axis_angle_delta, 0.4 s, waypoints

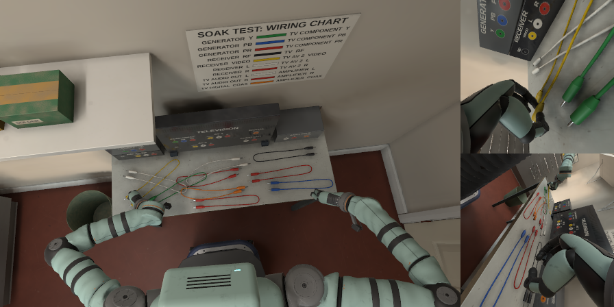R 350 -401 125, 39 -12 -91, 29 96 0, 8, tips 14 25 91, 15 54 92, 5 37 62. L 412 303 15, -14 38 -91, -87 -49 -7, 1, tips 14 -28 90, 15 -48 91, 6 -36 58. Base. Camera 224 -50 1218, 28 -4 -96, -12 -99 0

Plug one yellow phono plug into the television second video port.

right position: 0.0 0.0 0.0; gripper: 0.8; thumb: 0.0 0.0 0.0; index: 0.0 0.0 0.0; middle: 0.0 0.0 0.0
left position: 0.0 -0.1 1.4; rotation: 0.73 0.58 0.36 0.1; gripper: 0.0; thumb: 0.1 -0.3 -0.1; index: 0.0 0.2 -0.1; middle: 0.0 0.0 -0.3
base: 0.0 0.0 0.0
